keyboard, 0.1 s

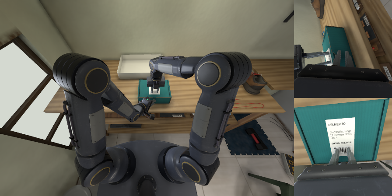R 55 538 441, 0 100 1, 100 0 1, 26. L 45 575 372, 57 50 65, -33 87 -38, 13. Base. Camera 629, 0 82 58, 100 0 0

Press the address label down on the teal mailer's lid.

R> d1 s2 x1
